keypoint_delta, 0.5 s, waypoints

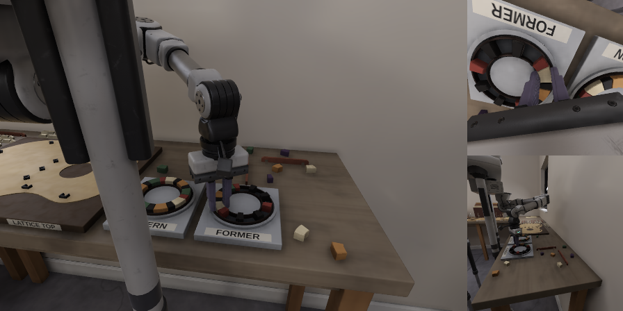R -24 320 426, 1 100 0, -92 1 -39, 20. Base. Camera 1220, 1 44 90, 100 -2 0

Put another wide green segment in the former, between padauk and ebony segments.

R500497501513499506486500494 B500500500
